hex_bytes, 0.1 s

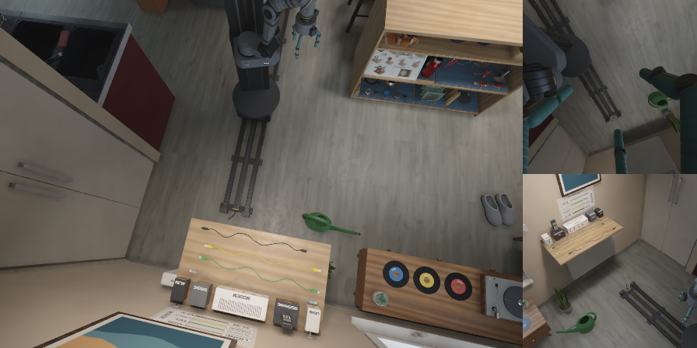R 155 1184 1028, 0 100 0, 100 0 8, 128. Base. Camera 1368, -5 96 26, 100 6 0

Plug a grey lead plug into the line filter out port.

80080080080080080000198578F845
